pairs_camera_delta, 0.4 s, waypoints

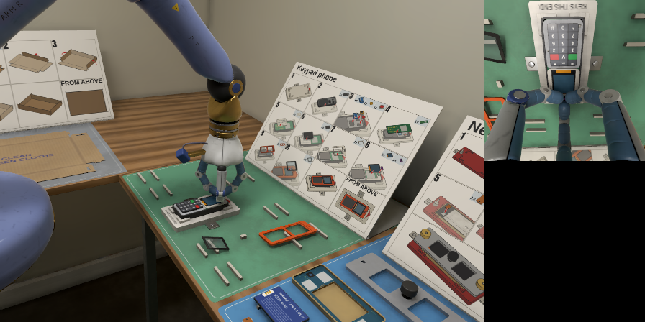R -48 77 847, -7 90 44, -4 -44 90, 5, tips 0 -11 133, 9 5 133, -10 5 132. Camera 1293, 7 -90 -44

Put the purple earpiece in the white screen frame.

position x=-1 y=+2 z=-1 rotation rx=+0.1 ry=+0.0 rz=+0.0 grip=-5 thumb thumb_x=+0 thumb_y=+3 thumb_z=-2 index index_x=-3 index_y=-3 index_z=-2 middle middle_x=+3 middle_y=-2 middle_z=-2
